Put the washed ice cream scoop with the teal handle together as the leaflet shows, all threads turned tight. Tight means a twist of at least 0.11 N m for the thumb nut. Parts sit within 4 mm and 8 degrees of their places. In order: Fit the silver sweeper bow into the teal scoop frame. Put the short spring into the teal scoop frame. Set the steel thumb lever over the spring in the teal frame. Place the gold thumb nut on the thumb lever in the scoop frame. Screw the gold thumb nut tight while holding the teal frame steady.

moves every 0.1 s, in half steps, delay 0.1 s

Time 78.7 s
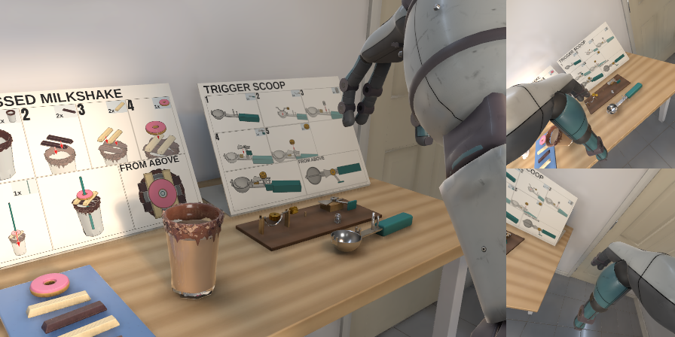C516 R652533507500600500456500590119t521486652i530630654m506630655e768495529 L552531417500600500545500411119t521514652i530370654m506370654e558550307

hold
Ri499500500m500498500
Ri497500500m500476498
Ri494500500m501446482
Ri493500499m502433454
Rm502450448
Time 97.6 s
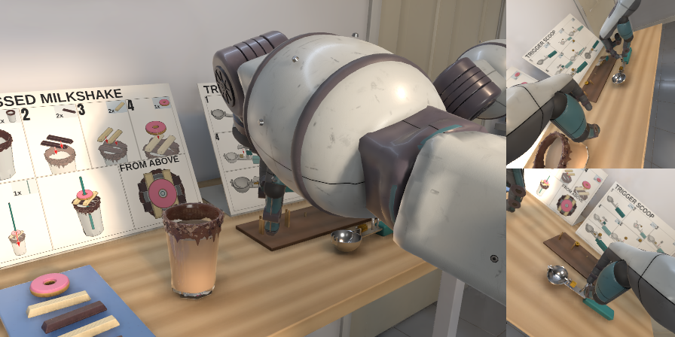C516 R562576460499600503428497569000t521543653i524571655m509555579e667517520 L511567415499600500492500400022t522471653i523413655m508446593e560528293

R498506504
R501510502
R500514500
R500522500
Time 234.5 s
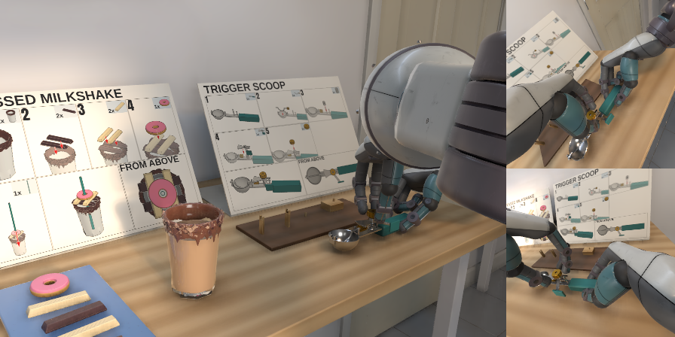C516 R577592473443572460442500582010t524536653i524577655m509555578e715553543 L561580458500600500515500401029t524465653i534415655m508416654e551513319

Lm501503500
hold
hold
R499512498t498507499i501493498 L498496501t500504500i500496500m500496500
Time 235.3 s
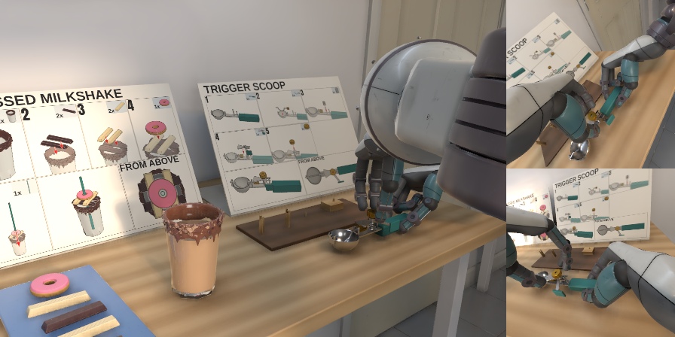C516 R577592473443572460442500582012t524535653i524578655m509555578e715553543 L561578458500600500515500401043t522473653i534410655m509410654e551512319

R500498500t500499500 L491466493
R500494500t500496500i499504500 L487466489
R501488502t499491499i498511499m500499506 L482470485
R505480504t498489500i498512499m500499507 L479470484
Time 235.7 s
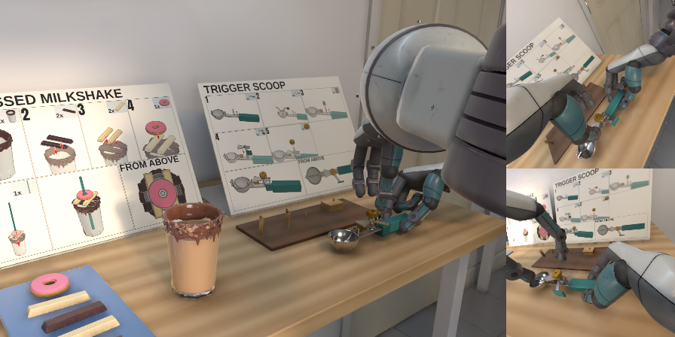C516 R577591473444572459442501582014t524533653i524580655m509555578e714552543 L559571457500600500515500401050t522477653i534407655m509406655e552511317

R510472508t498488500i498512499m499501509 L478470483
R518460515t499489500i499510500m499500508 L478472483
R527452522t499493500m500500507e536462509 L478472483
R535444528t500498500m500499505e548456511 L479472484
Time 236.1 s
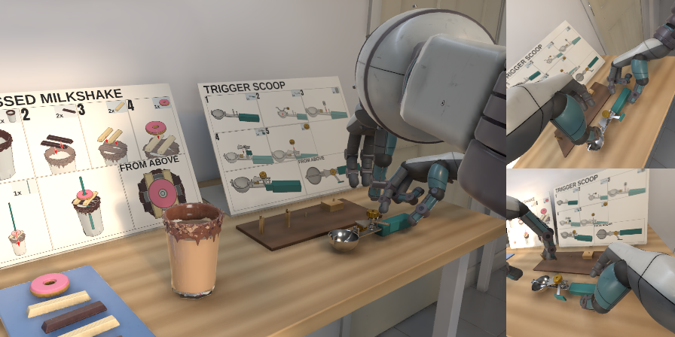C516 R579585475444572460442501582035t522520653i522595654m508555588e717549544 L555565453500600500515500401050t522477653i534407655m509406655e553511313

R539442531e554458510 L482476485
R538450529t500501500 L488486491
R530462524
R515478514
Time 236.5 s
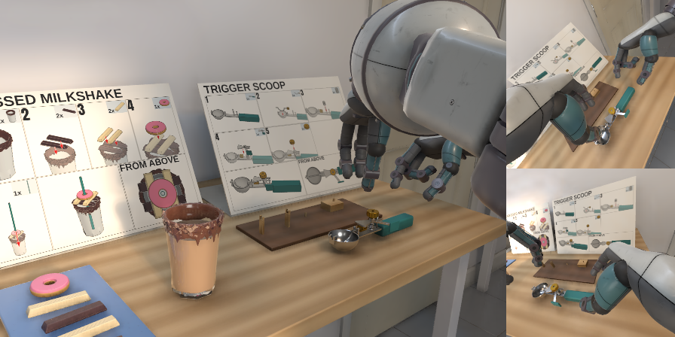C516 R587574481443572460442501582038t522518653i522598655m508554593e728541546 L551560450500600500515500401050t522477653i534407655m509406655e554512311

hold
hold
hold
hold
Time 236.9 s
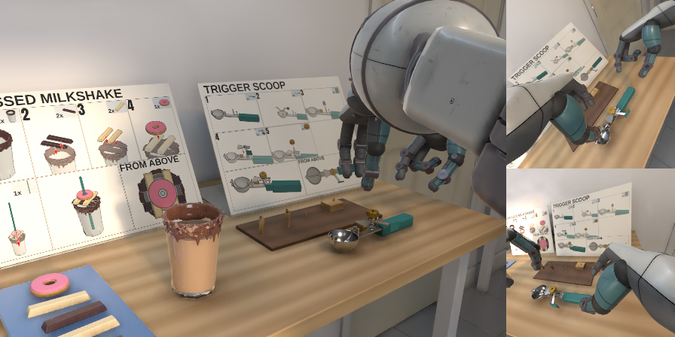C516 R589571482444572459442501582038t522518653i522598655m508554593e730539546 L551560450500600500515500401050t522477653i534407655m509406655e554512311

hold
L502500499
hold
R499500498
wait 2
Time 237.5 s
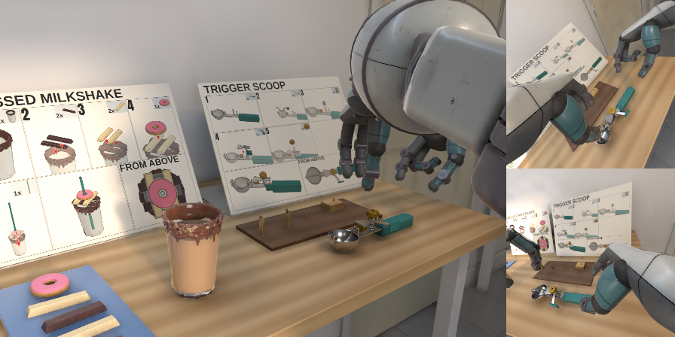C516 R588571482444572459442501582038t522518653i522598655m508554593e730539546 L551560450500600500515500401050t522477653i534407655m509406655e554512311

hold
Lt505497501i500495500
Lt534482499i501476499m500484503
Lt560455484i503450491m499454501
Lt561431463i503431472m498427488
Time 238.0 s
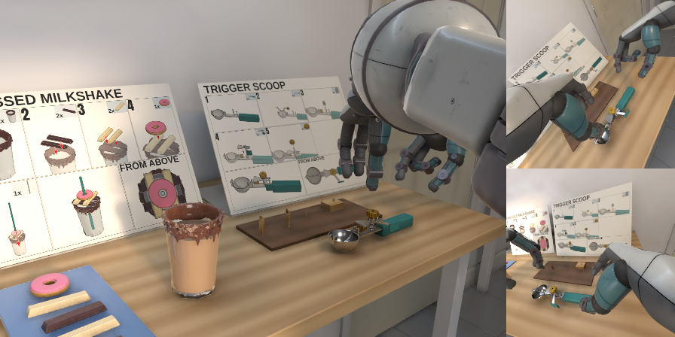C516 R588571482444572459442501582038t522518653i522598655m508554593e730539546 L551560450500600500515499401054t542469654i534392655m510398657e554512311

Lt529420446i502443469m497431476
Lt494434451i501470479m497451472
Lt480461471i500489490
Lt488487491i499501502m499492493
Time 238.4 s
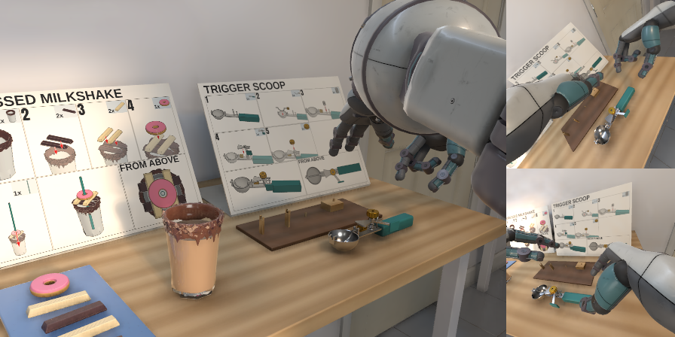C516 R588571482444572459442501582038t522518653i522598655m508554593e730539546 L551560450500600500515499401036t581377594i537328625m506315631e554512311

Lt495506506i492527521m499526518
Lt493525515i487567534m499585523
Lt481541515i491597526m502622484
Lt466553504i497585508m503600449
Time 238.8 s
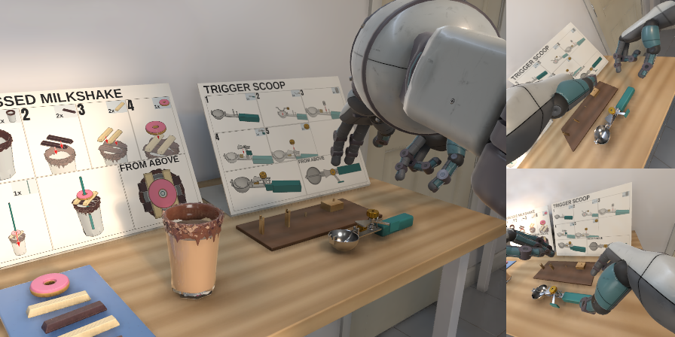C516 R588571482444572459442501582038t522518653i522598655m508554593e730539546 L551560450500600499515499401000t571389605i526370653m505371655e554512311

Lt463547493i500548498m504548446
Lt475531493i500518497
Lt488514496i500505499m500503491
Lt495503496i501503499m500500494
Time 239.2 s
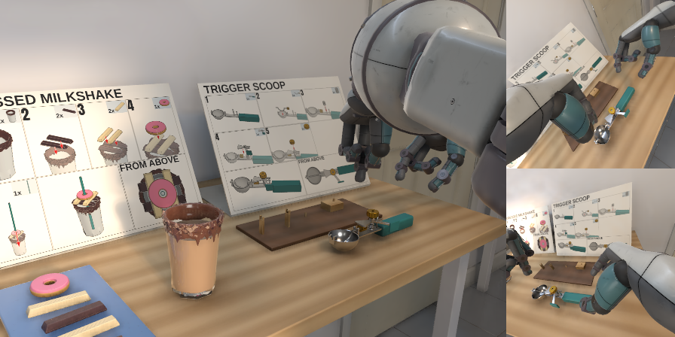C516 R588571482444572459442501582038t522518653i522598655m508554593e730539546 L551560450500600500515500401000t534443604i525433656m508446598e554512311

L496510498504500500500t497502497i501504499
L490526492513498502500t498501498i501505499
L483546487521498504500t498500498
L474560483528498504500t499499498
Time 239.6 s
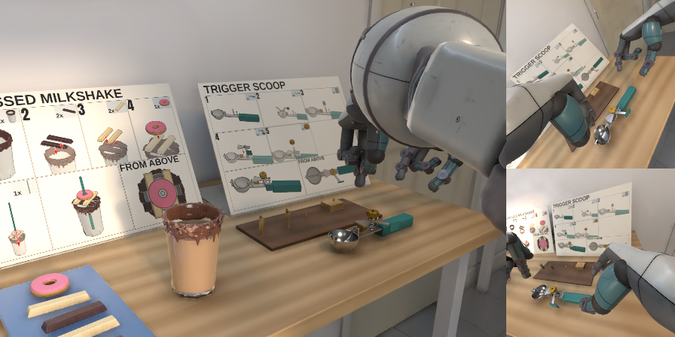C516 R589571482444572459442501582038t522518653i522598655m508554593e730539546 L550564450499600505516505401000t531446601i526439654m508445593e554514308

L473570481531498505500
R500500500 L473574481531496505500
L480570486524498505500
L488562491513500502500
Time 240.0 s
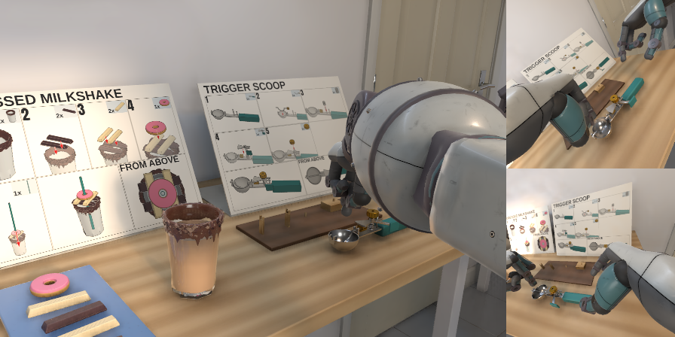C516 R588571482444572459442501582038t522518653i522598655m508554593e730539546 L544578447495597525517526405000t530445600i526440654m508445593e558526296

L496548498504500500500
L500538500
L501526502
L500520500
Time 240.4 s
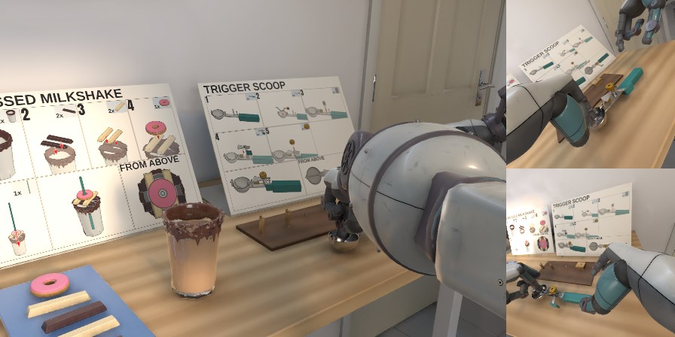C516 R589571482444572459442501582038t522518653i522598655m508554593e730539546 L543588446495596529517529406000t530445600i526440654m508445593e559530293

L502514499
L501508497i500502499
L501508497
L501508497500500500500
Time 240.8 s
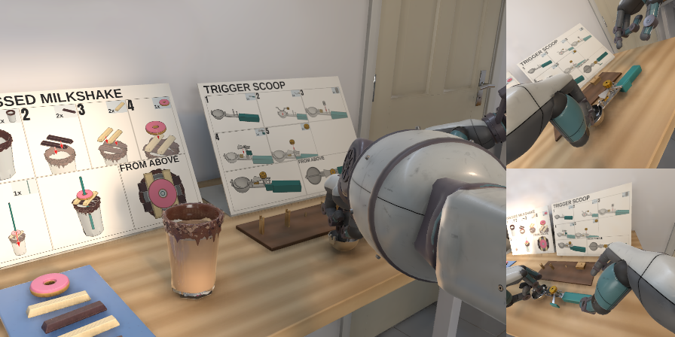C516 R589571482444572459442501582038t522518653i522598655m508554593e730539546 L544590446495596529517529406000t530445600i526441653m508445593e559531293

L502508496
L501506495i500499501
L501506495
hold
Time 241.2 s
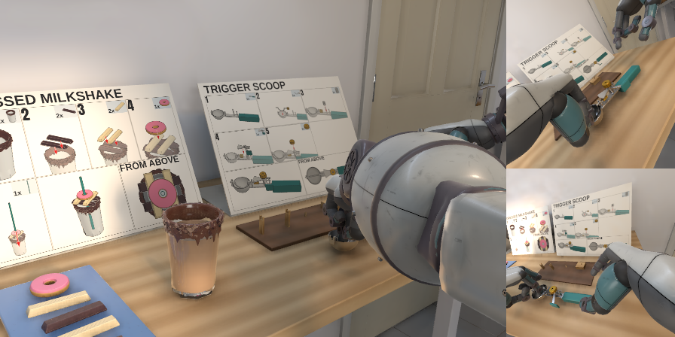C516 R589571482444572459442501582038t522518653i522598655m508554593e730539546 L544590445495596529517530406000t530445600i526439654m508445593e560531292

L499502498i500502499
L498494501i500502499
L497484502i500502499
L498470501
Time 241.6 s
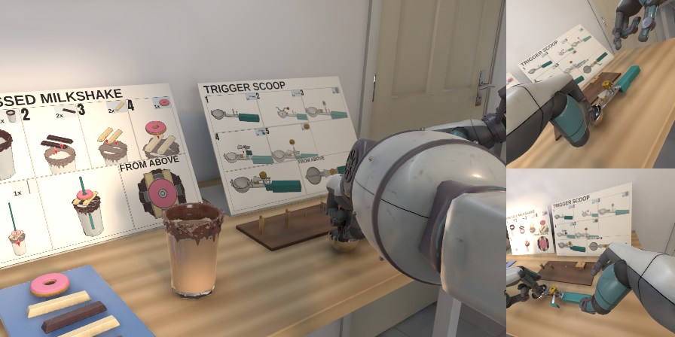C516 R589571482444572459442501582038t522518653i522598655m508554593e730539546 L544589445495596529517529406000t530445600i526441653m508445593e560531292

L500456500i500502500
L500442500e501500495
L499432498i500501500
L499422498i500499501
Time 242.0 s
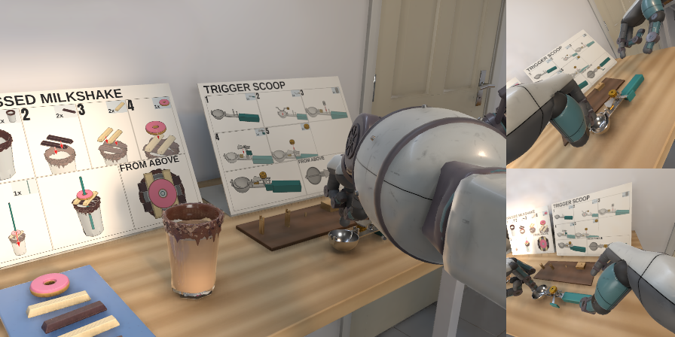C516 R589571482444572459442501582038t522518653i522598655m508554593e730539546 L544579445495596529517529406000t530445600i526442653m508445593e560530292

L500418500
L503428501
L501452502
L500476500
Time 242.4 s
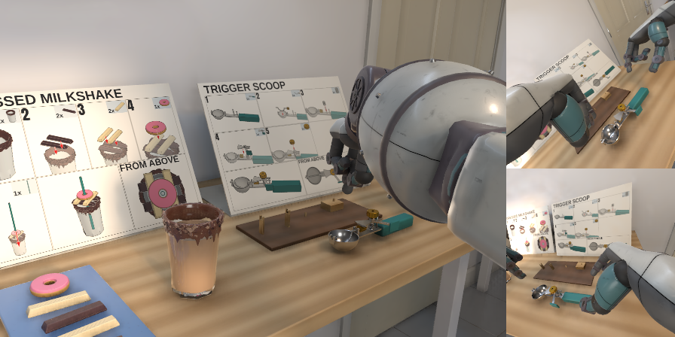C516 R589571482444572459442501582038t522518653i522598655m508554593e730539546 L544562445495596529517529406000t530445600i526440654m508445593e561527292

hold
hold
hold
hold
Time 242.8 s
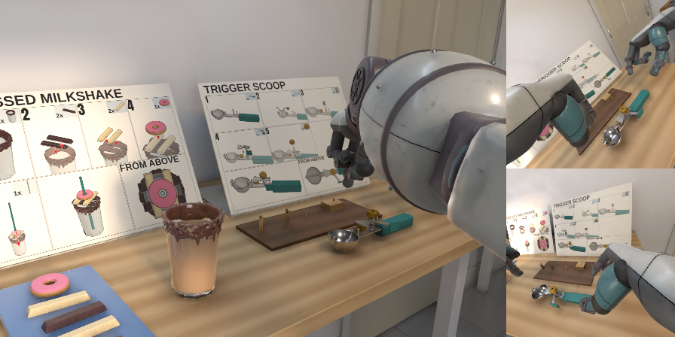C516 R588571482444572459442501582038t522518653i522598655m508554593e730539546 L544562445495596529517529406000t530445600i526440654m508445593e561527292

hold
hold
hold
hold
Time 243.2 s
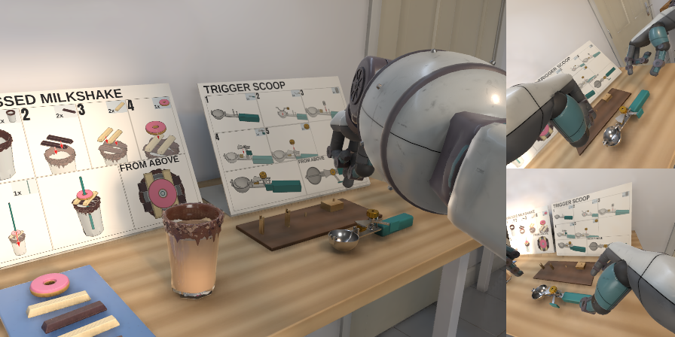C516 R589571482444572459442501582038t522518653i522598655m508554593e730539546 L544562445495596529517529406000t530445600i526440654m508445593e561527292

hold
hold
hold
hold
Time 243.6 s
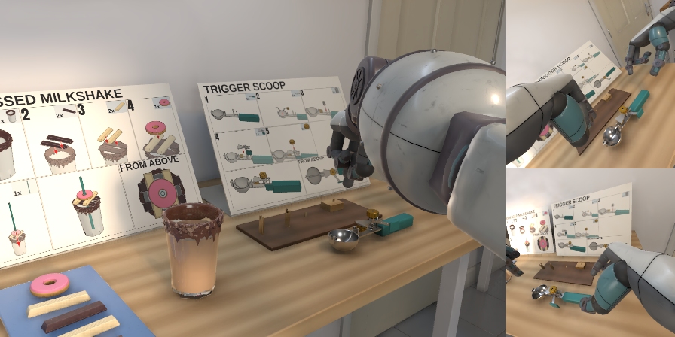C516 R588571482444572459442501582038t522518653i522598655m508554593e730539546 L544562445495596529517529406000t530445600i526440654m508445593e561527292

done
